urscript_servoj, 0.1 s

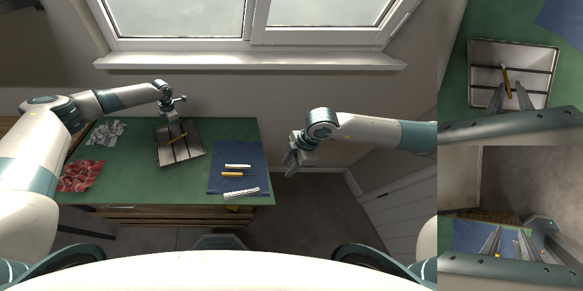R joints 76 61 -89 134 -103 87 -16, 432 -288 143, 0 0 -100, -100 1 0, 46. L joints 80 34 -95 79 84 -78 -10, 693 240 85, -1 0 -100, -83 -56 1, 30. Torso joints 770. Base. Head 0 52. Camera 131 0 688, 61 0 -79, 0 -100 0
servoj([1.3300, 1.0676, -1.5539, 2.3381, -1.7951, 1.5115, -0.2873]) # right
rq_move(163) # right
servoj([1.3991, 0.5961, -1.6581, 1.3746, 1.4680, -1.3653, -0.1805]) # left
rq_move(195) # left
set_torso([0.770])
set_base([0.000, 0.000, 0.0000])
set_head([0.0009, 0.9079])

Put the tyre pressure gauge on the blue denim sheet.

servoj([1.3696, 0.5895, -1.6580, 1.3287, 1.4490, -1.3376, -0.1910]) # left
set_base([0.000, 0.000, 0.0001])
set_head([0.0038, 0.9071])
